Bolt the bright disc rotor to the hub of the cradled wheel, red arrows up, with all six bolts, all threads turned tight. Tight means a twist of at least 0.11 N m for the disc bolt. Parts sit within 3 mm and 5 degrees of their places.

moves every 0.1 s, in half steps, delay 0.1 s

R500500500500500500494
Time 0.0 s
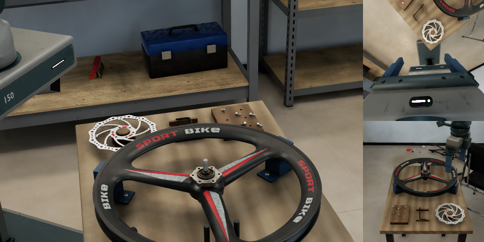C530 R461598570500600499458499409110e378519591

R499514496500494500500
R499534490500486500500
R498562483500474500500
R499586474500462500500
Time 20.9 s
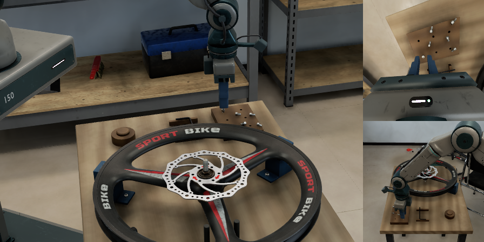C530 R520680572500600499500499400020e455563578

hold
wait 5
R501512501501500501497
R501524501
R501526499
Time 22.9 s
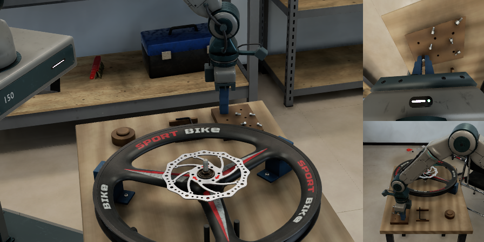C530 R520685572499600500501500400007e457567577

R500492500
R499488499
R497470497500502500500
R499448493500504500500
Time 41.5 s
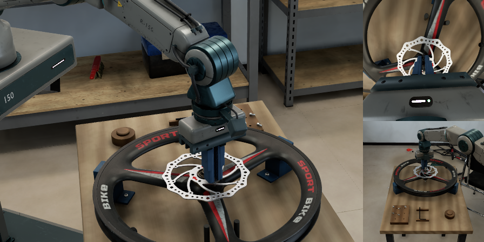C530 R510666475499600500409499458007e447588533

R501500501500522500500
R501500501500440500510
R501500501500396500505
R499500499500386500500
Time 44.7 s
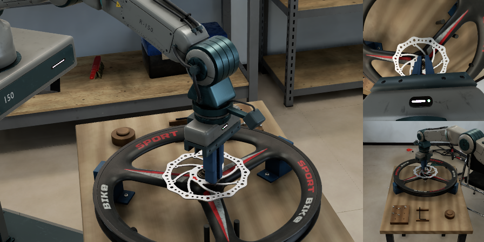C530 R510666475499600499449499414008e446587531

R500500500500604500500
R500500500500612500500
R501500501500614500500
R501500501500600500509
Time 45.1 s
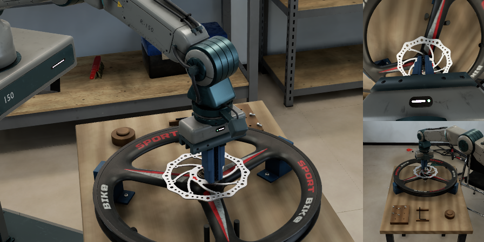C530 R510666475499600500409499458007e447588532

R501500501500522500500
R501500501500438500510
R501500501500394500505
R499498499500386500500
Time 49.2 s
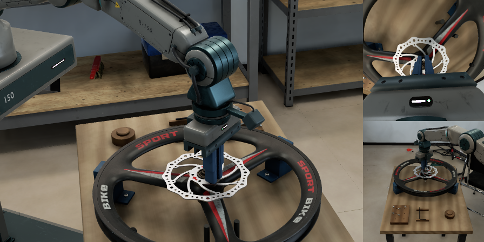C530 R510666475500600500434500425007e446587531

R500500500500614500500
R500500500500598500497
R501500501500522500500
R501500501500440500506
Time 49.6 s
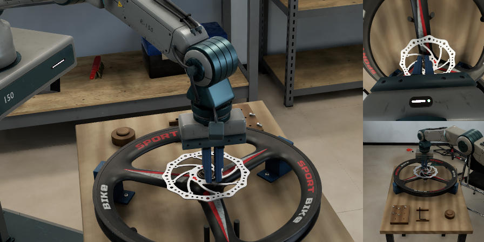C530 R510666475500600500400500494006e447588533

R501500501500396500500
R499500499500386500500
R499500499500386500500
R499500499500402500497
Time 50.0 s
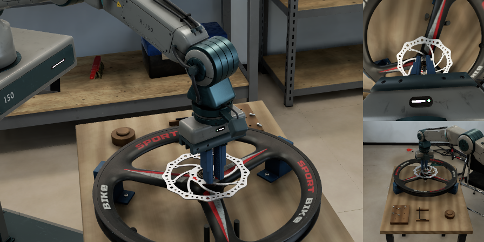C530 R510666475500600500420499439012e446587532

R500498500500478500500
R500498500500560500491
R500500500500604500500
R500500500500614500500
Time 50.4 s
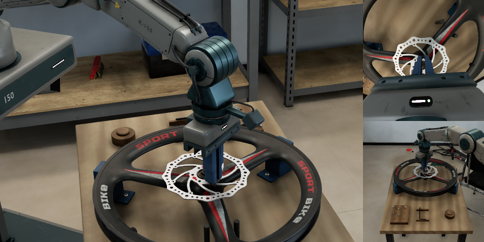C530 R510666475500600500434499425007e446587531

R501500501500614500500
R501500501499598501497
R501500501500522500500
R501500501500440500506
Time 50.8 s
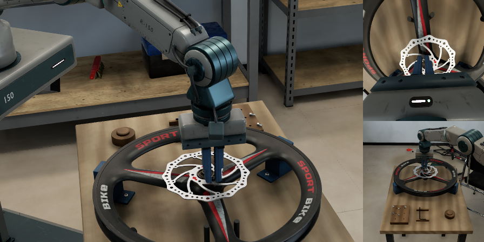C530 R510666475499600500400499494007e448588533

R501500501500396500500e496498496
R499500499500386500500
R500500500501384499500
R499500499501400499496
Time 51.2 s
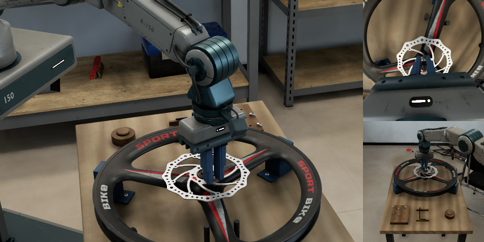C530 R510666475499600499420499440013e447588532

R499498499500478500500
R500498500499562501495
R500500500499606501492
R500500500500614500500
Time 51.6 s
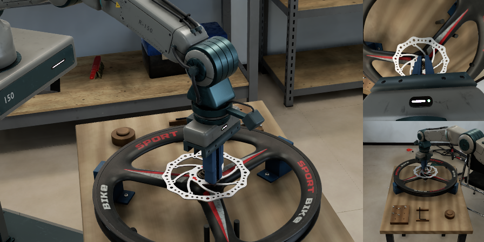C530 R510666475499600500434499425007e446588531

R501500501500614500500
R501500501500598500509
R501500501500522500500
R501500501500438500510
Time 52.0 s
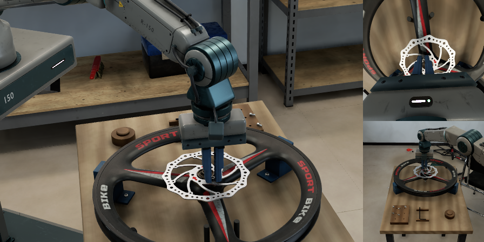C530 R510666475499600500400499495007e448588533

R500500500500394500505
R499498499500386500500
R499498499501386499500
R500500500501394499500
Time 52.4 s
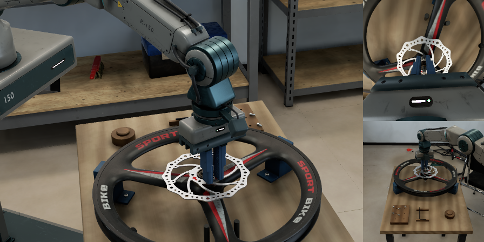C530 R510666475499600499421499439012e447588532

R500500500500432500500
hold
R500500500500496500500
hold
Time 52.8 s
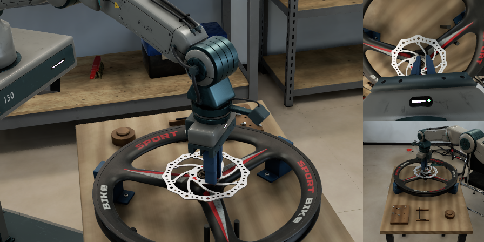C530 R510666475499600500460499408012e445587531

hold
R500500500500546500497
R501500501500592500488
R500500500499612501500
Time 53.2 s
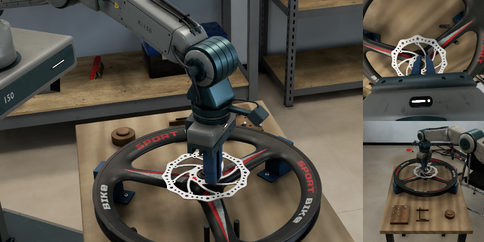C530 R510666475500600500450500413009e445588531

R500500500500614500500
R500500500500614500500
R501500501500598500497
R501500501500522500500
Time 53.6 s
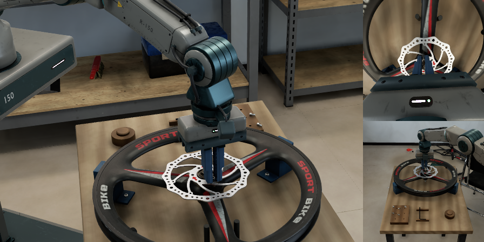C530 R510666475500600500402500478007e447588533

R501500501500440500505
R501500501500394500500
R499498499500386500500
R499500499500386500500
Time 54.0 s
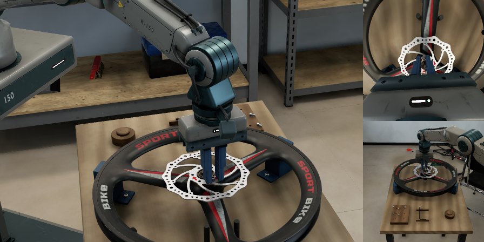C530 R510666475499600500410499457012e447588532

R500500500500402500497
R500500500500478500500
R500500500500560500490
R500500500500604500500
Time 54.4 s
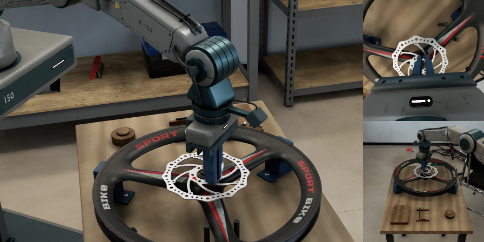C530 R510666475499600500447499415008e446587531

R500500500500614500500
R501500501500614500500
R501500501500598500509
R501500501500522500500
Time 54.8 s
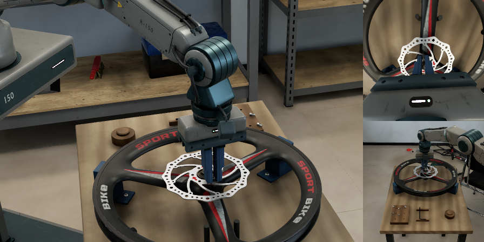C530 R510666475499600500402499478007e447588533

R501500501500440500510
R500500500500396500505
R499500499500386500500
R500500500500386500500
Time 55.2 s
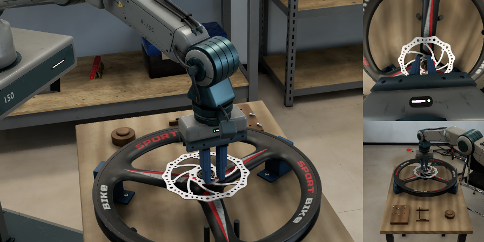C530 R510666475499600500409499458012e447588532

R500500500500402500497
R499498499500478500500
R500498500500560500491
R501500501500604500500
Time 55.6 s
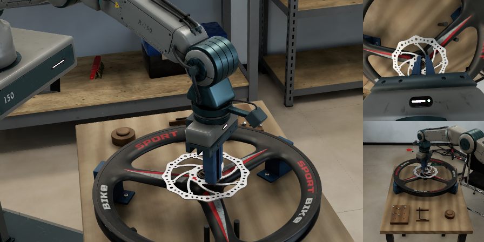C530 R510666475499600499447499415009e445587531

R501500501500614500500
R501500501500614500500
R501500501500598500497
R501500501500522500500
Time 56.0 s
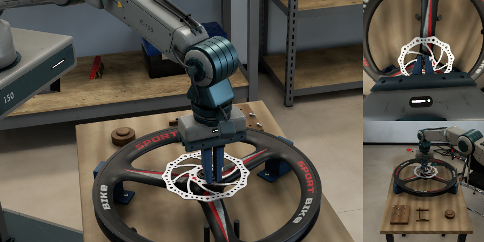C530 R510666475499600500402499478007e447588533

R503500500500440500505
R503500500500394500500
R499500499500386500500
R497498500501386499500
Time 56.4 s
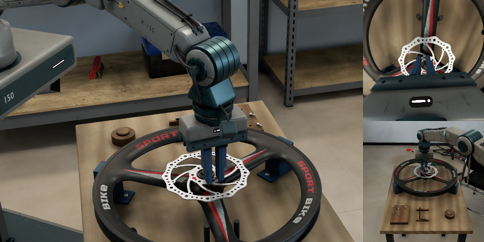C530 R510666475499600500410499457012e447588532

R500500500501402499497
R500500500500478500500
R500500500500560500490
R500500500500604500500
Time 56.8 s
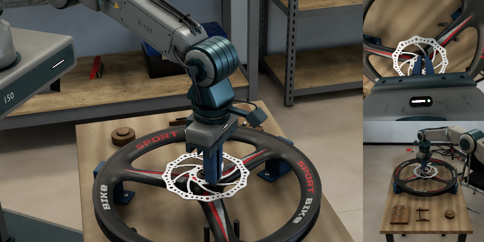C530 R510666475499600500447500415008e445588531

R501500501500614500500
R501500501499614501500
R501500501499598501497
R501500501500522500500
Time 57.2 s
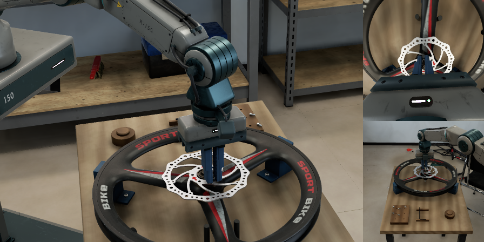C530 R510666475499600500402499478006e447588533

R501500501501440499506
R501500501501396499500
R499500499500386500500
R500500500500384500500
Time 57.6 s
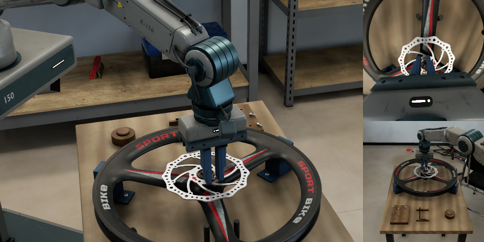C530 R510666475500600500409500458013e447588532

R500500500500400500496
R499500499500478500500
R500500500500562500492
R500500500500606500500
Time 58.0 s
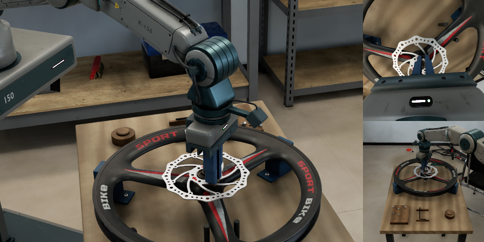C530 R510666475499600500447499415008e445588531

R501500501500614500500
R501500501500614500500
R501500501500598500509
R501500501500522500500
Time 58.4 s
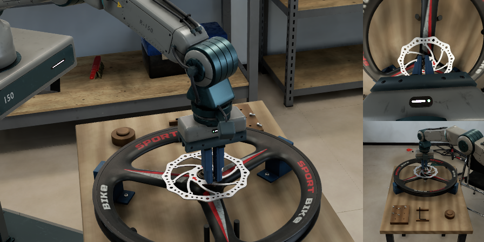C530 R510666475499600500402499478007e447588533

R501500501500438500510
R501500501500394500506
R499500499500386500500
R499500499501386499500
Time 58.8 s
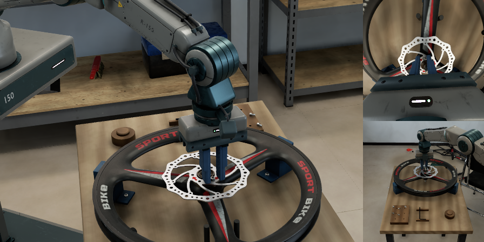C530 R510666475499600500410499457016e447588532

R500500500501394499500
R500500500500432500500
hold
hold
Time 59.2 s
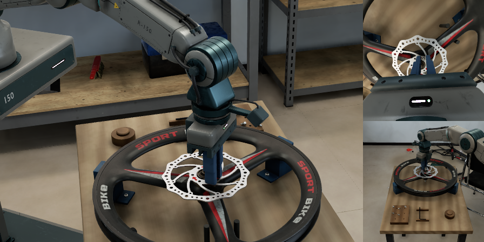C530 R510666475500600500459500409013e445587530

R499500499500500500500
hold
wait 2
R499500499500508500496
R499500499500546500500
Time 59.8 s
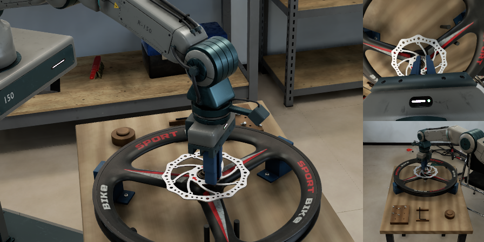C530 R510666475499600500460499408013e445587530

R500500500500588500487e512502513
R501500499500610500500
R501500499499614501500
R501500499499612501500
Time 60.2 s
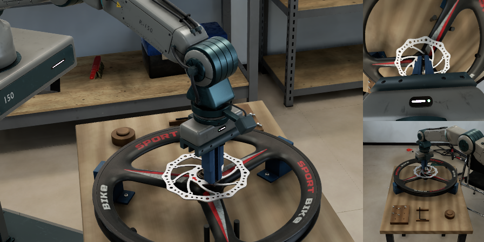C530 R510666475499600500419500441006e447588532

R501500499499598499500
R501500499499522499500
R501500499500438500510
R501500499500396500506
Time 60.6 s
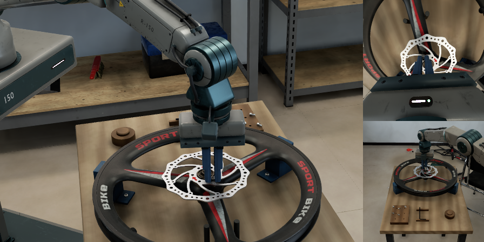C530 R510666475499600500400499493006e448588534

R500502500500386500500
R500498500500386500500
R500498500500402500497
R500500500500478500500
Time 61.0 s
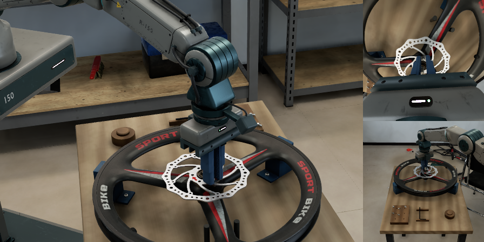C530 R510666475499600499435499424012e446588532

R499500499500560500491
R500500500500604500500
R500500500500614500500
R500500500500614500500
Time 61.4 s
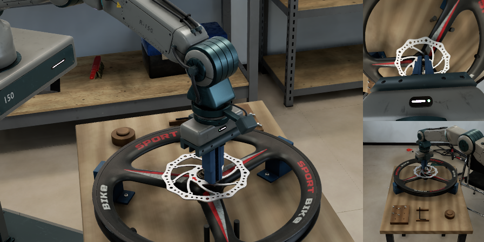C530 R510666475499600500420499440006e447588532

R501500501500598500500
R501500501500522500500
R501500501500440500510
R501500501500396500506
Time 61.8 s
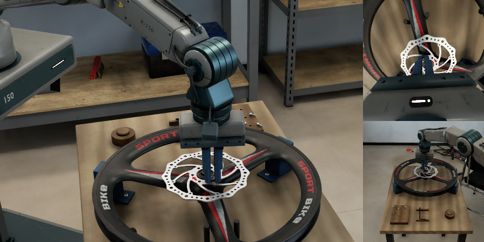C530 R510666475499600500400499493006e448588533

R499500499500386500500
R499498499500386500500
R500500500500402500497
R500500500500478500500
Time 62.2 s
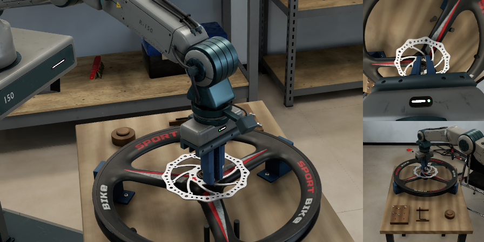C530 R510666475499600499435499424012e446588531

R500500500500560500491
R500500500500604500500
R500500500500614500500
R500500500500614500500
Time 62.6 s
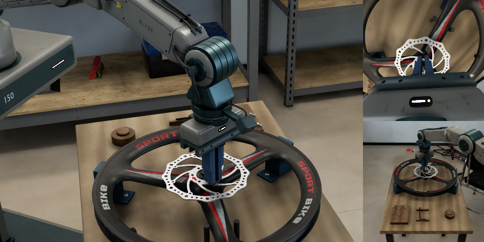C530 R510666475499600500420499440006e446588532

R501500501500598500500
R501500501500522500500
R501500501500440500510
R501500501500396500506
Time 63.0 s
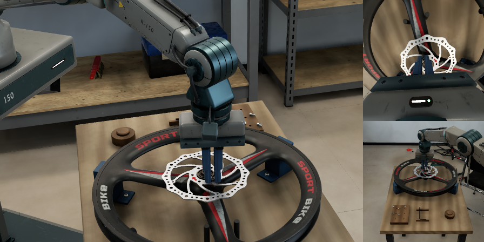C530 R510666475499600500400499493006e448588533

R499500499500386500500
R499498499500386500500
R500500500500400500497
R500500500500478500500
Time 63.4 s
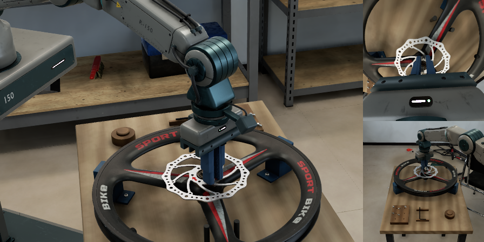C530 R510666475499600499434499425012e446588531

R500500500500562500492
R500500500500604500500
R500500500500612500500
R501500501500614500500
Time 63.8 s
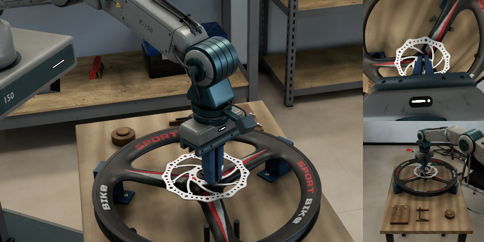C530 R510666475499600499420499440006e446588532

R501500501500600500500
R501500501500522500500
R501500501500438500510
R501500501500394500506
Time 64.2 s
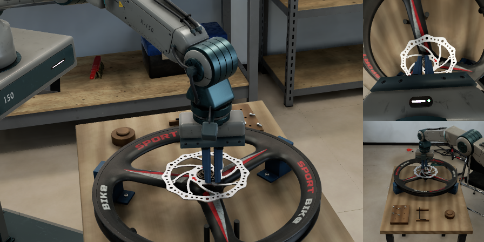C530 R510666475499600500400499493006e448588533

R500500500501386499500
R499498499501386499500
R499498499500394500500
R500500500500432500500
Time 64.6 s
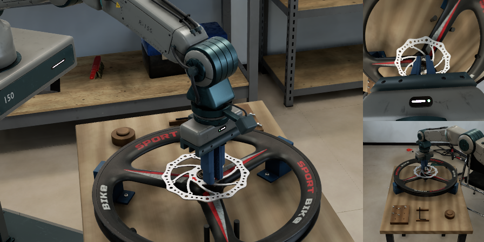C530 R510666475500600500434500425012e446588531

R501500501500474500500
hold
R500500500500500500500
R500500500500508500497
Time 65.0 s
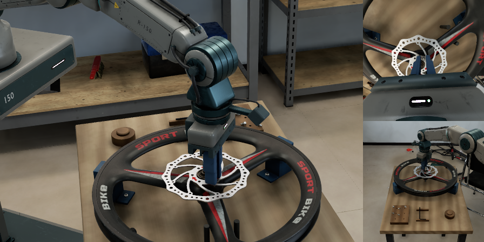C530 R510666475500600500460500408012e445587530

R500500500500546500500
R500500500500586500492
R500500500500608500500
R500500500500608500500
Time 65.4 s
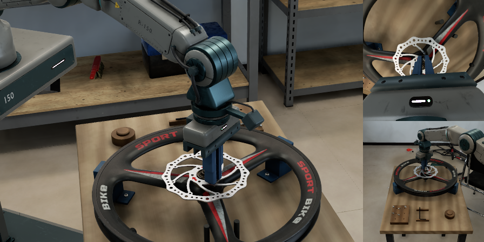C530 R510666475500600500434500425007e446588531

R500500500500584500500
R501500501500554500500
R501500501500540500500
R501500501500538500500
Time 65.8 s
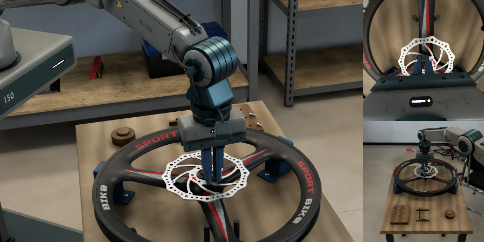C530 R510666475500600500403500477006e447588533

R501500501500538500500
R501500501500526500509
R501500501500476500500
R501500501500420500510
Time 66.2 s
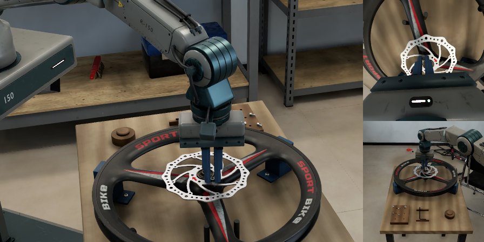C530 R510666475500600500400500502006e448588533

R500500500500392500505
R499500499500386500500
R500500500500386500500
R500500500500402500497
